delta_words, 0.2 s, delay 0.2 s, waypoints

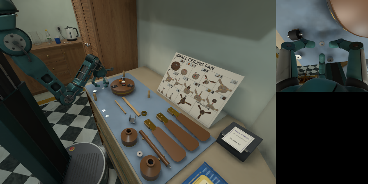R -282 533 840, 0 100 0, -13 0 -99, 41, tips 0 -30 141, 26 15 141, -23 13 141. Base. Camera 566, -1 58 81, 100 2 0

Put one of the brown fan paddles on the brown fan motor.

R right 0 tipaway 0 open 9t500500501i510506504m496502504 B500500501
